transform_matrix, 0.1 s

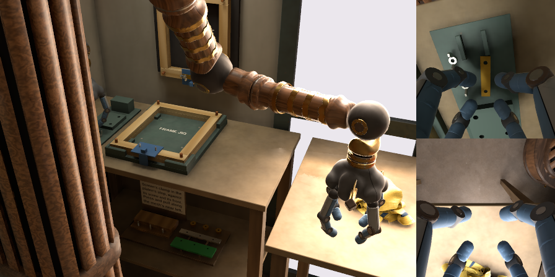R 267 -607 138, 0 0 -100, 63 77 0, 65, tips 0 -42 179, 42 0 179, 0 42 179, -42 0 179. L 479 375 49, 1 0 -100, -63 77 0, 45, tips 0 32 178, 33 0 179, 0 -32 178, -32 0 179. Base. Camera -626 -723 895, 75 41 -52, 48 -88 -1
right matrix: -0.773 0.634 -0.002 0.267 0.634 0.773 -0.002 -0.607 0.000 -0.003 -1.000 0.138; gripper: 0.065; thumb: 0.000 -0.042 0.179; index: 0.042 0.000 0.179; middle: 0.000 0.042 0.179; ring: -0.042 0.000 0.179
left matrix: -0.773 -0.634 0.005 0.479 -0.634 0.773 -0.001 0.375 -0.003 -0.004 -1.000 0.049; gripper: 0.045; thumb: 0.000 0.032 0.178; index: 0.033 0.000 0.179; middle: 0.000 -0.032 0.178; ring: -0.032 0.000 0.179
base: 0.000 0.000 0.000

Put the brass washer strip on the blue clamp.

right matrix: -0.773 0.634 -0.002 0.267 0.634 0.773 -0.001 -0.607 0.000 -0.002 -1.000 0.138; index: 0.041 0.000 0.179
left matrix: -0.770 -0.638 0.004 0.479 -0.638 0.770 -0.001 0.374 -0.003 -0.003 -1.000 0.045; gripper: 0.046; thumb: 0.000 0.033 0.178; middle: 0.000 -0.033 0.178; ring: -0.032 0.000 0.178
